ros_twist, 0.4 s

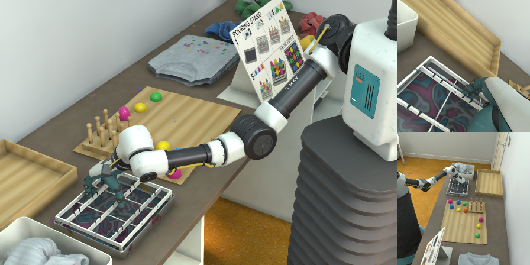R 647 -277 51, 0 6 -100, 58 -81 -5, 82, tips 15 -2 124, 24 96 125, 7 95 125, -10 40 66, -21 39 59. Base. Camera 921 855 1025, -36 -75 -56, -90 43 0

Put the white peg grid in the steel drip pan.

twist: {linear: {x: 0.004, y: -0.003, z: 0.044}, angular: {x: 0.00, y: 0.00, z: 0.00}}
gripper: {position: 0.065}
thumb: {thumb_x: 0.000, thumb_y: 0.033, thumb_z: 0.000}
index: {index_x: 0.000, index_y: -0.008, index_z: 0.000}
middle: {middle_x: 0.000, middle_y: -0.002, middle_z: 0.000}
ring: {ring_x: 0.000, ring_y: 0.000, ring_z: 0.000}
little: {little_x: 0.000, little_y: 0.000, little_z: 0.000}
cmd_vel: {linear: {x: 0.000, y: 0.000}, angular: {z: 0.000}}
